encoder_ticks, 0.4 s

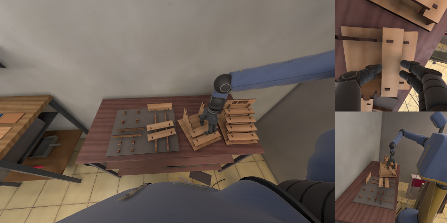R joints 102 53 -124 131 -67 -9 -35, 522 -291 105, -3 0 -100, -94 -33 3, 45, tips 0 -35 177, 15 33 178, -15 33 178. Torso joints 800. Camera 132 -12 789, 62 -3 -78, -5 -100 0
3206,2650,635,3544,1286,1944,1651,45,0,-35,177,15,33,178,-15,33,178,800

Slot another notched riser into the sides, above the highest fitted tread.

3265,2595,677,3581,1251,2019,1765,26,0,-24,177,15,24,178,-15,23,178,799
